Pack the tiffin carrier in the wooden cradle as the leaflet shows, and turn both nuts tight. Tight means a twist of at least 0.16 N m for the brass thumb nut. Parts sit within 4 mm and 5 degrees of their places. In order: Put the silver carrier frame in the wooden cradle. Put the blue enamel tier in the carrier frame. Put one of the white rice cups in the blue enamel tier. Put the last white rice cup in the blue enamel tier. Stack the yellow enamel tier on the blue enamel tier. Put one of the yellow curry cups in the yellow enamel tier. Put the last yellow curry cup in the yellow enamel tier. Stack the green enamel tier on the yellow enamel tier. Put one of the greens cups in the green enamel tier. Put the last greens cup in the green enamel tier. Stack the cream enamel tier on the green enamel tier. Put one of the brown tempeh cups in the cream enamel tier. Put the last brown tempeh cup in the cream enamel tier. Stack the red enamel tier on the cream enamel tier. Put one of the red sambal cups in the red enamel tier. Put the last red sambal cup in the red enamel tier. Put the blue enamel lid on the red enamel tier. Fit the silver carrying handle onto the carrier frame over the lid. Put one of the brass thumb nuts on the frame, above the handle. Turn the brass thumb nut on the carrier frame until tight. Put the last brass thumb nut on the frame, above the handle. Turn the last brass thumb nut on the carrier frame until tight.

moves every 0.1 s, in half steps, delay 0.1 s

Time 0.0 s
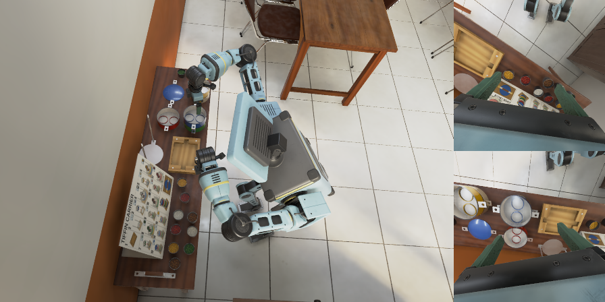C561 R486831499500600500531500405110e546788547 L503840403500600500531500405110e534796332

hold
R500496500 L500496500e496508501
R500484500e500490502 L500484500e492510501
R500468500e500478502 L500468500e493504505
R502456500e502466500 L500456500e493496507
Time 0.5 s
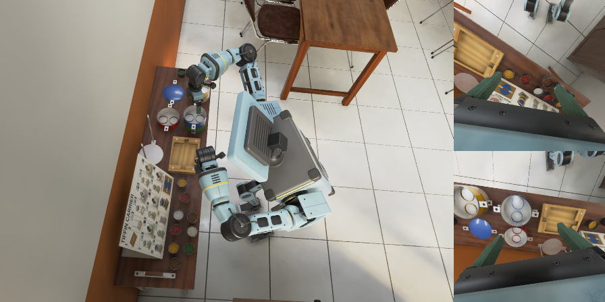C561 R486827499499600500531500405110e546785547 L503836403500600500531500405110e533797333

R502452500500500502500e502460500 L502452502498500502500e495490509
R500452500e502458500 L502454500e497482509
R500458500e502458500 L500458500500500500500e501476506
R500460500e502458500 L498460500e501476506
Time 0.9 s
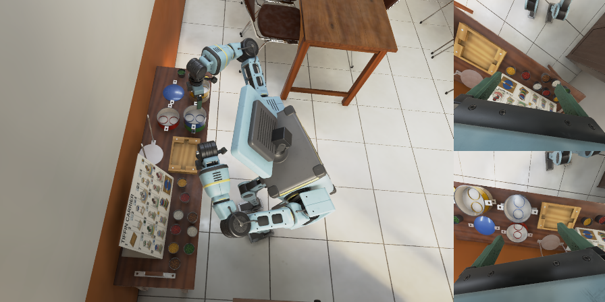C561 R486816500498600500531500405110e546776547 L503825403499600500531500405110e533793335

R500458500e502456500 L500458500e501474508
R500456500e502454500 L502456500e503472508
R500456500e504452499 L500456500e503472508
R500458500e504452499 L500460500e503474510
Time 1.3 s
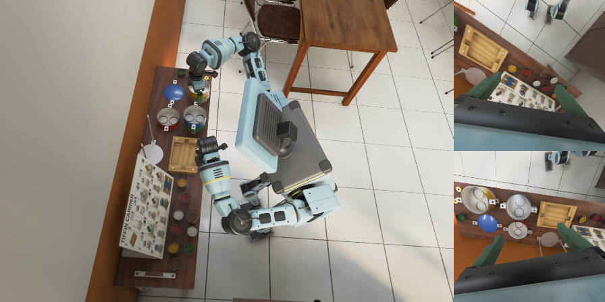C561 R486807500498600500531500405110e547766547 L503815403499600500531500405110e533787336

R500462500e502454500 L500464500e503478510
R498472500500500498500e500456500 L498474500e505484507
Re498470500 Le503500508
R498502498 L500502500500500498500
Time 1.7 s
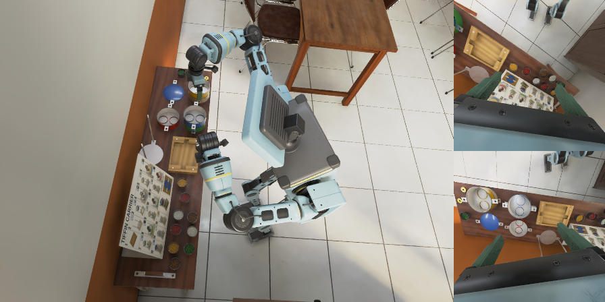C561 R486801499499600500531500405110e547757547 L503810403500600500531500405110e534784338

L500504500
hold
hold
hold
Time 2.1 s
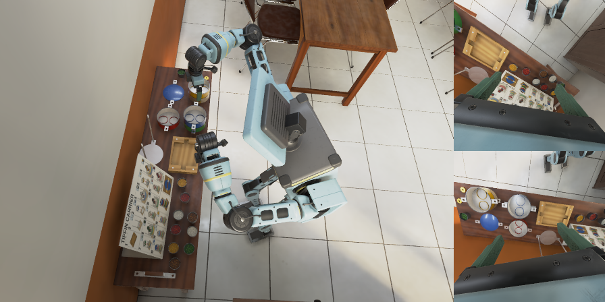C561 R486801499499600500531500405110e547757547 L503810403500600500531500405110e534785338

R500498502
hold
R501502504498502500500
R501504508496506499500
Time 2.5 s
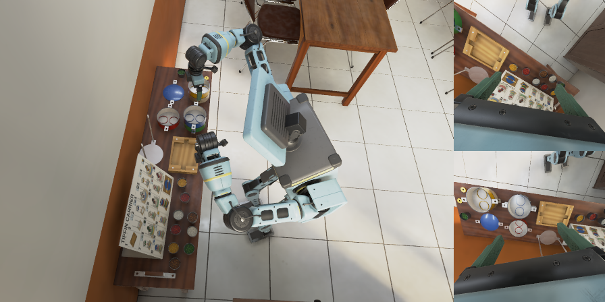C561 R486801500499600499531499405110e547757547 L503810403500600500531500405110e534785338

R503508510496506499500
R503510510494508499500
R503512510494510499500e508520513
R502516512492510499500e510522513
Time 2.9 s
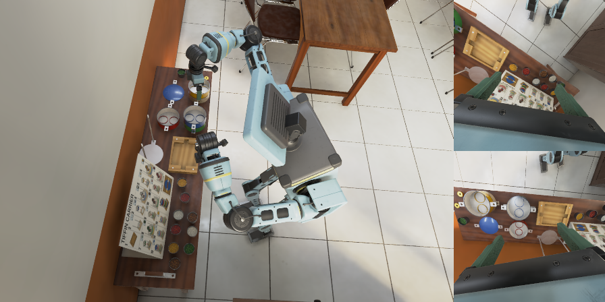C561 R487804502500600495524495403110e548762550 L503810403500600500531500405110e534785338

R503520510490510498500
R503522508490510498500
R503524506488510498500
R502528500487510496500
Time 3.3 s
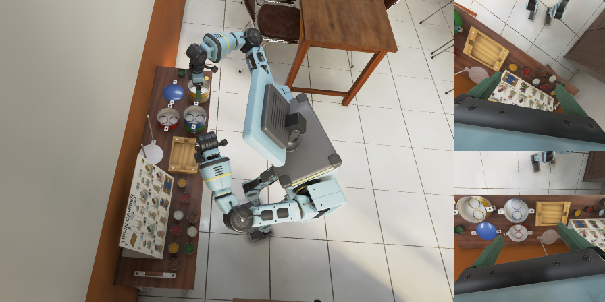C561 R487809504501599486517486402110e550770554 L503810403500600500531500405110e534785338

R501530494487510494500e496548513
R500530488487508494500e489554510
R499532480487506494500e489552508
R498534474487506494500e482554503
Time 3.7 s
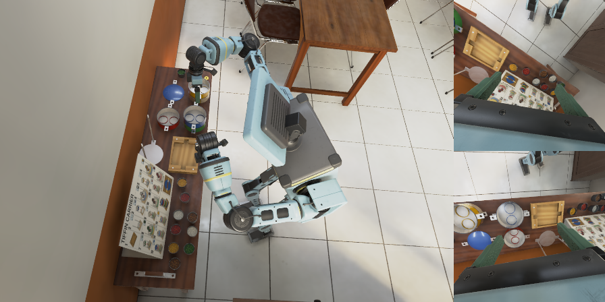C561 R487817501505597475509474404110e548781556 L503810403500600500531500405110e534785338

R497530464487504494500e478552499
R495528456487500494500e471548494
R494526450489498494500e464548489
R494522444491498493500e459544484 Le500498498
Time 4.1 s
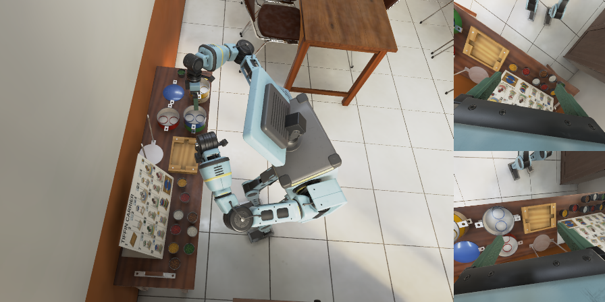C561 R487822492509594467507466406110e542792554 L503810403500600500531500405110e534785338

R495518438493496495500e454536479
R495514428495492495500e447530474
R497510428497490496500e447522470
R500504431500490498500e451514469
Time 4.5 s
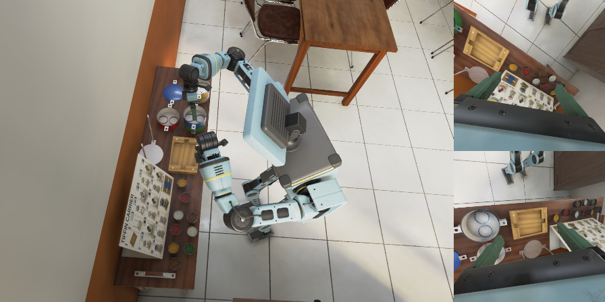C561 R485826478514592464510462408110e531798549 L503810403500600500531500405110e534785338

R502500431502490500500e448506463 Le498508502
R502496433504490501500e450496463
R502496437506490501500e452488461
R503492441509490503500e453478459
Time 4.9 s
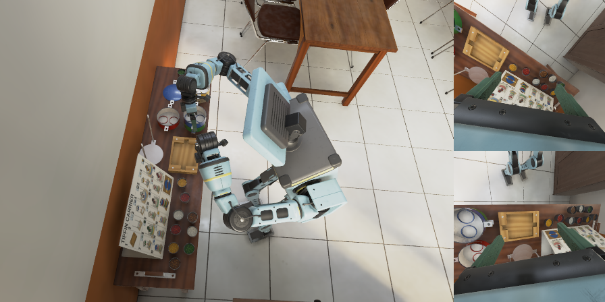C561 R486825462517594469518466408110e519798540 L503810403500600500531500405110e534786339

R506492446511490504500e455476456
R507492450513490506500e459472458
R506490457513492508500e466464461
R504488463514494510500e470462460
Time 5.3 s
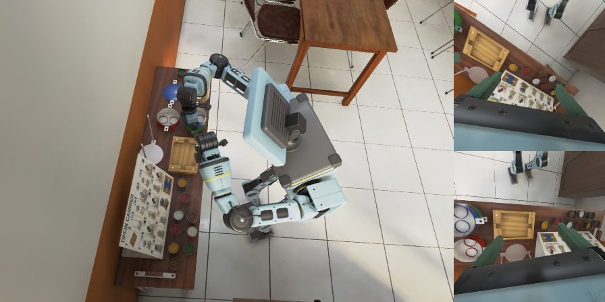C561 R487823451514597479526476406110e511791531 L503810403500600500531500405110e534786339

R503490469513494508500e474466463
R502490473513496508500e478464465
R503490477514496510500e483462468
R503490481512496510500e488462472
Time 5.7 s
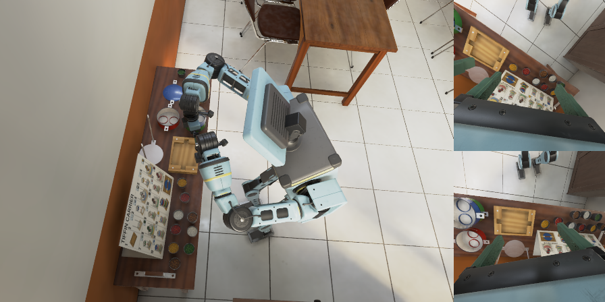C561 R488821445507599490531488406110e506783523 L503810403500600500531500405110e534786339

R502492486511498508500e490466475
R500492490511500508500e493470479
R499494494509500507500e496474484 Le500498500
R499494494507500505500
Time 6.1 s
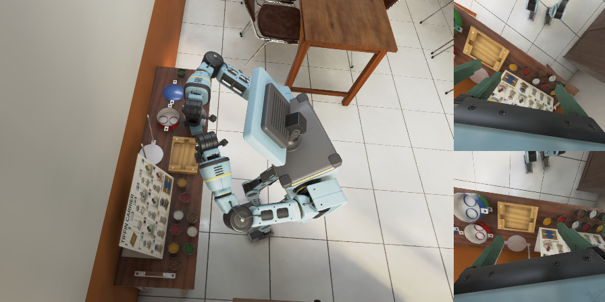C561 R488819443502600497532497405110e504777519 L503810403500600500531500405110e534785339

R499496496505500503500e498484488
R499496496503500504500
R500498498
hold
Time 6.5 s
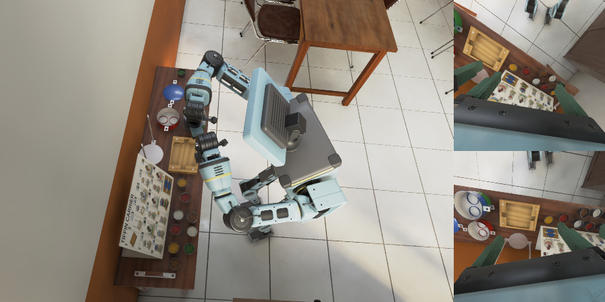C561 R488819442500600500531500405110e504774517 L503810403500600500531500405110e534786339

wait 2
B500498497
B500493491
B501487483
R499502506 B501481476
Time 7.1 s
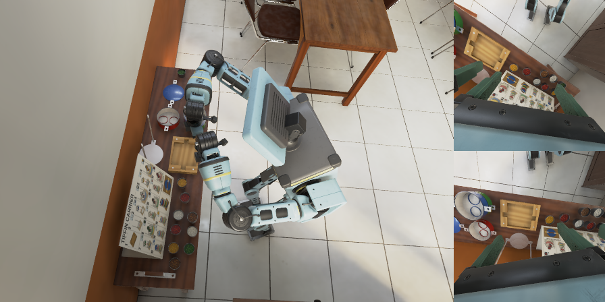C561 R488818446500600500530500405110e505774522 L502810406500600500530500405110e531786343

B501475469
B501471463
B500468459
B500466457
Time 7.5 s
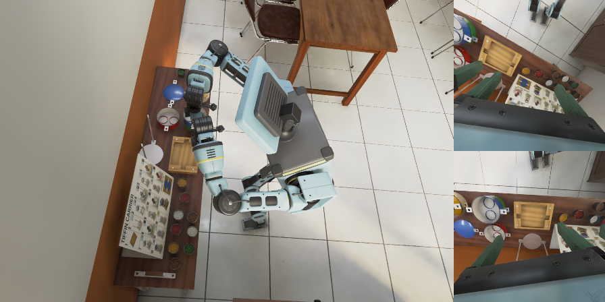C561 R487819473500600500519500402110e513774545 L496810431500600500518500402110e519786363

B500465456
B501465456
B501467457
B501470461
